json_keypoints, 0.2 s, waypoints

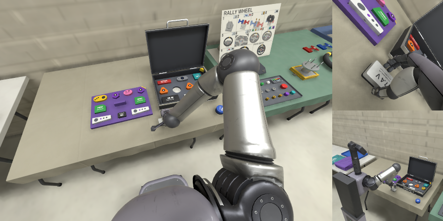R 453 -95 26, 0 0 -100, 100 -3 0, 48, tips 13 10 105, 20 70 106, 6 70 105, -8 34 56. Base. Head -14 57. Camera 119 -19 663, 52 -13 -84, -25 -97 0
{"arm": {"points": [452.8, -94.9, 146.2, 418.7, -93.9, 26.2, 486.4, -96.1, 26.1], "thumb": [12.7, 9.8, 104.7], "index": [20.1, 70.2, 105.6], "middle": [5.6, 70.0, 105.1], "ring": [-8.2, 33.6, 55.7]}, "base": [0.0, 0.0, 0.000], "head": [-0.250, 0.999]}

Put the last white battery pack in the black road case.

{"arm": {"points": [452.4, -94.4, 142.8, 417.6, -93.2, 22.8, 487.2, -95.4, 22.8], "thumb": [12.7, 8.3, 104.7], "index": [20.0, 70.5, 105.6], "middle": [5.5, 70.8, 105.1], "ring": [-8.2, 33.6, 56.0]}}
